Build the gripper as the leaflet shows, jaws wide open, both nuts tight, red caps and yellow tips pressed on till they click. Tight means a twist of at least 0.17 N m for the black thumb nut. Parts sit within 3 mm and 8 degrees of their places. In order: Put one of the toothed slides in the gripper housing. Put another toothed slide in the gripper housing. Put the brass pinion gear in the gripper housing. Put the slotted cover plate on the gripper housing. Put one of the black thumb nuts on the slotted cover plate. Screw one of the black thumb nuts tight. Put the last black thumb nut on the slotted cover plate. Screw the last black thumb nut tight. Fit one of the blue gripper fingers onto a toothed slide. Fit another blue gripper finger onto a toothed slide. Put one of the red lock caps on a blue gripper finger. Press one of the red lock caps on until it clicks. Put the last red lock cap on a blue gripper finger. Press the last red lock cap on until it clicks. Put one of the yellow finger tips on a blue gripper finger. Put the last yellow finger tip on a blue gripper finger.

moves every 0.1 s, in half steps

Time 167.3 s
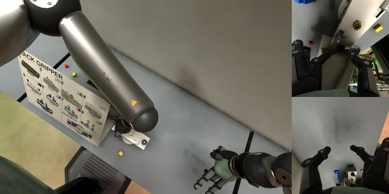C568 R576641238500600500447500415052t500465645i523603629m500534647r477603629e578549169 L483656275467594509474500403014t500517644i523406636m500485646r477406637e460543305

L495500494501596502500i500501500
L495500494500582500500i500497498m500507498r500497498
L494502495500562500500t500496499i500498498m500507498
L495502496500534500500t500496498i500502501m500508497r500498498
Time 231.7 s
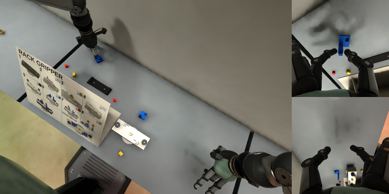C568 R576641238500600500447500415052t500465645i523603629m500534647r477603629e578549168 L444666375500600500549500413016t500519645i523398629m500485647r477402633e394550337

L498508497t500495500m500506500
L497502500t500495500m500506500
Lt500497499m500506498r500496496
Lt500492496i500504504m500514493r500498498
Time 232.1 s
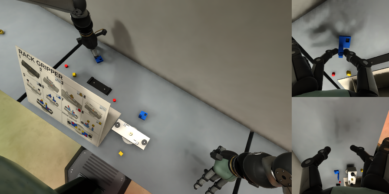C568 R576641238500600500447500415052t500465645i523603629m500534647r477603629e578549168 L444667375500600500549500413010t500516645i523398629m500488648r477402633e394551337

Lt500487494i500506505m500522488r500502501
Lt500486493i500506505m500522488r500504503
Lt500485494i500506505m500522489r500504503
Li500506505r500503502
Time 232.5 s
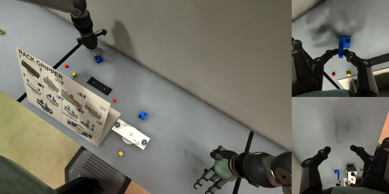C568 R576641238500600500447500415052t500465645i523603629m500534647r477603629e578549168 L444667375500600500549500413008t500515644i523404635m500489646r477409639e394551337

Li500507505
hold
Lr500499499
L502488493i500503502
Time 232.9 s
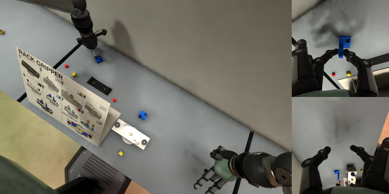C568 R576641238500600500447500415052t500465645i523603629m500534647r477603629e578549168 L444667375500600500549500413008t500515644i523411640m500489647r477413642e394551337

L507468485500502500500i500504502
L521456465500510500500
L541462435500518500500
L556472414498524501500i500504502
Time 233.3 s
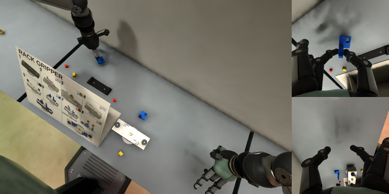C568 R576641238500600500447500415052t500465645i523603629m500534647r477603629e578549168 L449660368500600500543500410008t500515644i523415642m500489647r477416643e394546337

L564478408498526501500
L566480404500526500500i500504502
L565482405499526498500
L563482407499526498500i500503501
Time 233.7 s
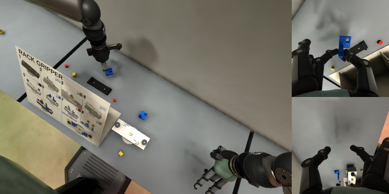C568 R576641238500600500447500415052t500465645i523603629m500534647r477603629e578549168 L464656348500600500525500403008t500515644i523419644m500489647r477416643e402542336

L563482404500528500500
L562482405498528501500i500503501
L563482407497526500500e567484480
L563482407499526498500
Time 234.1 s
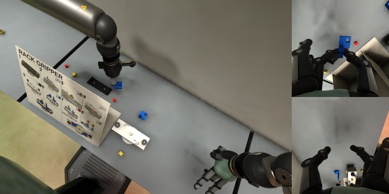C568 R576641238500600500447500415052t500465645i523603629m500534647r477603629e578549168 L478652327500600500504500400008t500515644i523422645m500489647r477416643e415539333

L561480408500526500500
L559480405500528500500
L558480403499528498500
L552482402499526498500
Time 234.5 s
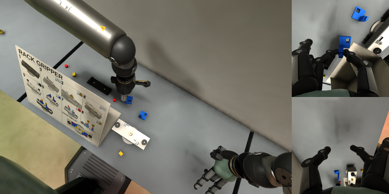C568 R576641238500600500447500415052t500465645i523603629m500534647r477603629e578549168 L490649309500600500486500401008t500515644i523422645m500489647r477416643e431537326

L546482397500526500500
L538480396500528500500
L530480392499528498500
L518482390499528498500
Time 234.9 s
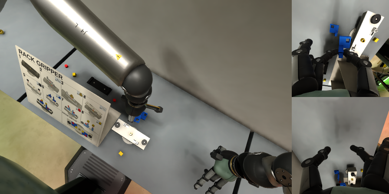C568 R576641238500600500447500415052t500465645i523603629m500534647r477603629e578549169 L501644284500600500463500407008t500515644i523422645m500489647r477416643e445535317

L505482395500526500500
L498484410500520500500
L497488435499514498500
L497494462497508500500
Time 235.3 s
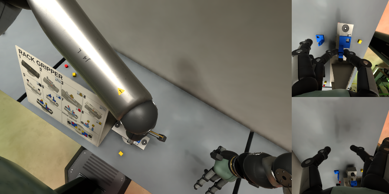C568 R576641238500600500447500415052t500465645i523603629m500534647r477603629e578549169 L503641265500600500449500414008t500515644i523422645m500489647r477416643e453533308

L497498485498504501500
hold
hold
L497498500
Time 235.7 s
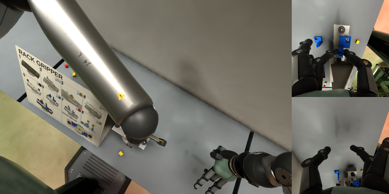C568 R576641238500600500447500415052t500465645i523603629m500534647r477603629e578549169 L503641263499600499448499415008t500515644i523422645m500489647r477416643e454533308

L496506501502502499500
L491520502506504495500
L490526500505504494500
L494520499
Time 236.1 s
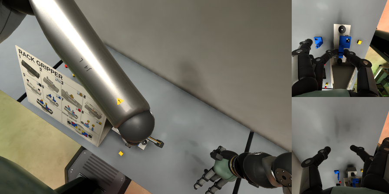C568 R576641238500600500447500415052t500465645i523603629m500534647r477603629e578549169 L502645263502600502446503416008t500515644i523422645m500489647r477416643e455535307

L496510501
hold
hold
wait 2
L497500500
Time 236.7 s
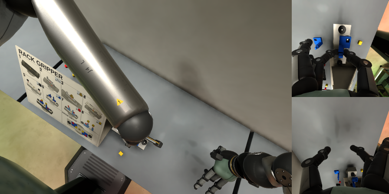C568 R576641238500600500447500415052t500465645i523603629m500534647r477603629e578549169 L502646263502600502446503416008t500515644i523422645m500489647r477416643e455536308

hold
hold
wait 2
L499502498501500502500
L499506498
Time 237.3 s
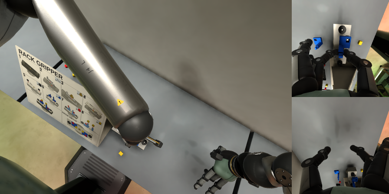C568 R576641238500600500447500415052t500465645i523603629m500534647r477603629e578549169 L502647263502600502446503416008t500515644i523422645m500489647r477416643e456536307

L499506498
L497506500
L497506500
L497506500
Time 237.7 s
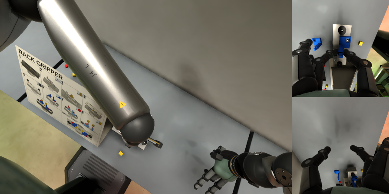C568 R576641238500600500447500415052t500465645i523603629m500534647r477603629e578549169 L502648263501600502446503416008t500515644i523422645m500489647r477416643e456537307

L497508500
L497508500
L497508500
hold
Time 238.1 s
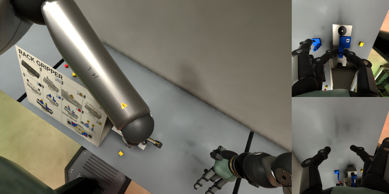C568 R576641238500600500447500415052t500465645i523603629m500534647r477603629e578549169 L502650263501600502446503416008t500515644i523422645m500489647r477416643e457538307

hold
L497500500
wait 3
L499498498
L500498497
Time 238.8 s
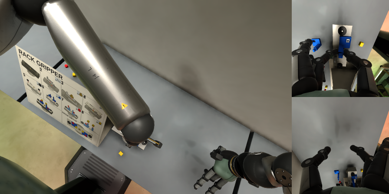C568 R576641238500600500447500415052t500465645i523603629m500534647r477603629e578549169 L502651263501600502446503416008t500515644i523422645m500489647r477416643e457538307

L500500497
hold
hold
hold
L499498498t500493497m500512495r500497499
